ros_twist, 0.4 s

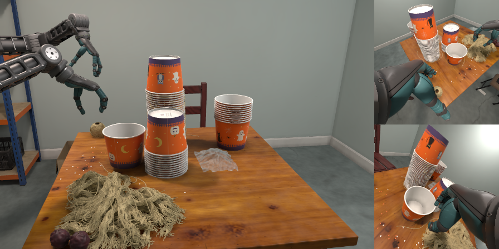R 597 -163 244, 10 1 -99, 98 14 10, 47, tips 15 16 124, 21 78 125, 4 78 125, -12 78 122. L 520 198 325, -39 -28 -88, -91 27 32, 96, tips 15 12 123, 21 -106 124, 4 -106 125, -13 -107 122. Base. Camera 770 -1268 578, 14 93 -34, 99 -15 1

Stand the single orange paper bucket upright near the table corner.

right_twist: {linear: {x: 0.044, y: 0.122, z: -0.124}, angular: {x: 0.01, y: -0.09, z: 0.14}}
right_gripper: {position: 0.046}
right_thumb: {thumb_x: 0.000, thumb_y: -0.016, thumb_z: 0.001}
right_index: {index_x: 0.000, index_y: 0.008, index_z: 0.001}
right_middle: {middle_x: 0.000, middle_y: 0.006, middle_z: 0.001}
right_ring: {ring_x: 0.000, ring_y: 0.000, ring_z: 0.000}
left_twist: {linear: {x: 0.015, y: -0.019, z: -0.133}, angular: {x: -0.41, y: 0.43, z: -0.28}}
left_gripper: {position: 0.096}
left_thumb: {thumb_x: 0.000, thumb_y: 0.000, thumb_z: 0.000}
left_index: {index_x: 0.000, index_y: 0.000, index_z: 0.000}
left_middle: {middle_x: 0.000, middle_y: 0.000, middle_z: 0.000}
left_ring: {ring_x: 0.000, ring_y: 0.000, ring_z: 0.000}
cmd_vel: {linear: {x: 0.000, y: 0.000}, angular: {z: 0.000}}
